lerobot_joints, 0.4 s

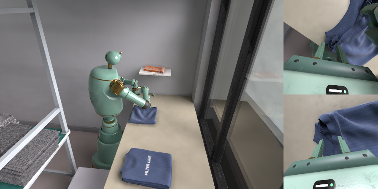R joints 55 13 -72 91 77 -126 -37, 466 -58 855, 24 -18 -95, -53 -85 3, 46. L joints 49 29 -67 121 89 -117 -64, 358 61 897, 9 -17 -98, -3 -99 17, 37. Torso joints 361. Base. Camera -289 -1525 1877, 36 81 -47, 91 -40 1
{"right_j1.pos": 54.6, "right_j2.pos": 12.9, "right_j3.pos": -72.3, "right_j4.pos": 91.4, "right_j5.pos": 76.9, "right_j6.pos": -125.5, "right_j7.pos": -36.6, "right_grip.pos": 41, "left_j1.pos": 48.9, "left_j2.pos": 28.8, "left_j3.pos": -67.5, "left_j4.pos": 121.0, "left_j5.pos": 89.2, "left_j6.pos": -117.2, "left_j7.pos": -64.2, "left_grip.pos": 34, "t1.pos": 361.0, "forward.pos": 0.0, "left.pos": 0.0, "turn_left.pos": 0.0}

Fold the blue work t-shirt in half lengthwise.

{"right_j1.pos": 54.3, "right_j2.pos": 13.0, "right_j3.pos": -72.5, "right_j4.pos": 91.2, "right_j5.pos": 76.2, "right_j6.pos": -124.8, "right_j7.pos": -37.2, "right_grip.pos": 41, "left_j1.pos": 48.9, "left_j2.pos": 28.8, "left_j3.pos": -67.5, "left_j4.pos": 121.0, "left_j5.pos": 89.2, "left_j6.pos": -117.2, "left_j7.pos": -64.2, "left_grip.pos": 34, "t1.pos": 361.0, "forward.pos": 0.1, "left.pos": 0.0, "turn_left.pos": 0.0}
